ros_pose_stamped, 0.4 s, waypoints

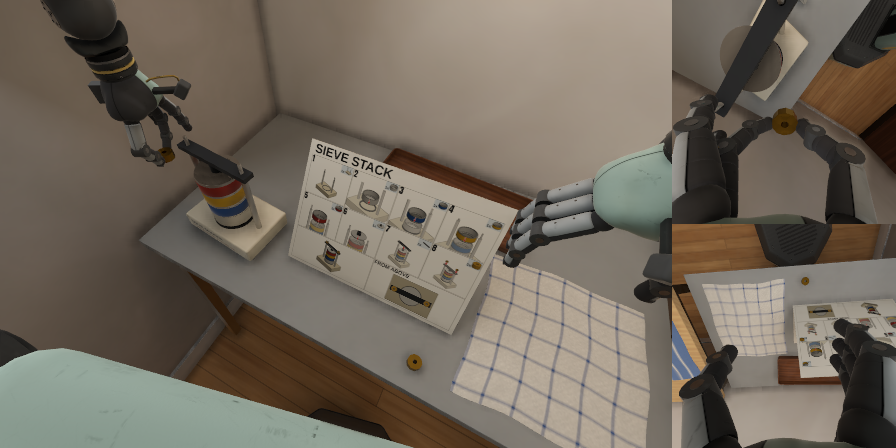R 355 -196 394, 1 0 -100, 24 97 0, 112, tips 0 -65 145, 23 64 147, 0 64 147, -23 64 147. L 501 445 304, -1 -2 -100, -97 -23 1, 23, tips 0 22 144, 23 -80 145, 0 -19 146, -23 -78 145. Base. Camera 126 19 690, 59 14 -80, 24 -97 0
right_pose: {position: {x: 0.3545, y: -0.1961, z: 0.3941}, orientation: {x: 0.122, y: 0.992, z: 0.000, w: 0.005}}
right_gripper: {position: 0.1119}
right_thumb: {thumb_x: 0.0000, thumb_y: -0.0652, thumb_z: 0.1448}
right_index: {index_x: 0.0230, index_y: 0.0636, index_z: 0.1472}
right_middle: {middle_x: 0.0000, middle_y: 0.0644, middle_z: 0.1466}
right_ring: {ring_x: -0.0230, ring_y: 0.0640, ring_z: 0.1466}
left_pose: {position: {x: 0.5012, y: 0.4446, z: 0.3043}, orientation: {x: 0.785, y: -0.619, z: 0.003, w: 0.008}}
left_gripper: {position: 0.0230}
left_thumb: {thumb_x: 0.0000, thumb_y: 0.0220, thumb_z: 0.1442}
left_index: {index_x: 0.0230, index_y: -0.0800, index_z: 0.1446}
left_middle: {middle_x: 0.0000, middle_y: -0.0187, middle_z: 0.1458}
left_ring: {ring_x: -0.0230, ring_y: -0.0780, ring_z: 0.1451}
base: {forward: 0.0000, left: 0.0000, turn_left: 0.000}

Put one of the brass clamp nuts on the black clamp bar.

right_pose: {position: {x: 0.3549, y: -0.1961, z: 0.3940}, orientation: {x: 0.122, y: 0.992, z: 0.001, w: 0.005}}
right_gripper: {position: 0.1123}
right_thumb: {thumb_x: 0.0000, thumb_y: -0.0656, thumb_z: 0.1447}
right_index: {index_x: 0.0230, index_y: 0.0640, index_z: 0.1471}
right_middle: {middle_x: 0.0000, middle_y: 0.0643, middle_z: 0.1466}
right_ring: {ring_x: -0.0230, ring_y: 0.0641, ring_z: 0.1465}
left_pose: {position: {x: 0.5706, y: 0.4853, z: 0.3037}, orientation: {x: 0.908, y: -0.420, z: 0.001, w: 0.007}}
left_gripper: {position: 0.0085}
left_thumb: {thumb_x: 0.0000, thumb_y: 0.0076, thumb_z: 0.1392}
left_index: {index_x: 0.0230, index_y: -0.0796, index_z: 0.1448}
left_middle: {middle_x: 0.0000, middle_y: 0.0030, middle_z: 0.1367}
left_ring: {ring_x: -0.0230, ring_y: -0.0777, ring_z: 0.1453}
base: {forward: 0.0002, left: 0.0001, turn_left: 0.000}
